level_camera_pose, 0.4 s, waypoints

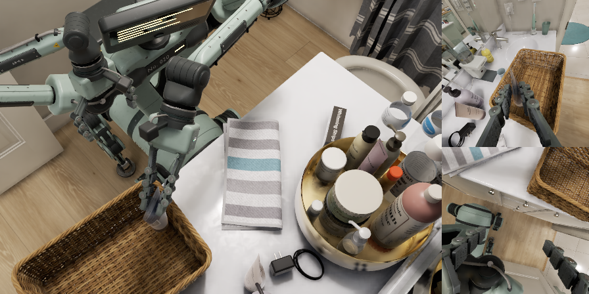R -243 845 502, 8 97 -22, -65 -12 -75, 116. L -117 752 275, -26 63 -73, -94 1 34, 18. Camera 1016, 1 89 46, 100 -1 0
R439711376508597478435488425116 L471688319474563427406501534018

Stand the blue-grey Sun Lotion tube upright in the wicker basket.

R439711376508597478435489425116 L450694309464562430412501547000
